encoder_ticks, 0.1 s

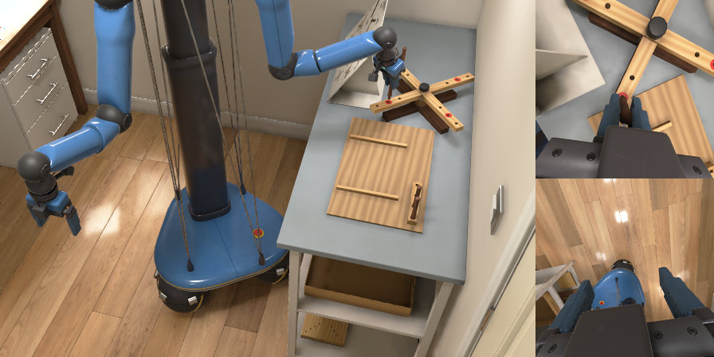R joints 45 12 101 0 -113 -7, 377 -513 978, 0 0 -100, -62 -79 0, 94. L joints 73 -1 112 -12 -95 34, 157 615 963, -11 32 -94, 95 33 0, 17. Torso joints 792. Base. Camera 1509 -334 2229, -64 23 -73, 36 93 -1
2560,2188,3197,2047,760,1968,94,2875,2041,3320,1914,970,2431,17,792,0,0,2048

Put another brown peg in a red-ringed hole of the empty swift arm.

2560,2188,3197,2047,760,1968,94,2874,2036,3301,1914,994,2437,0,792,0,0,2048
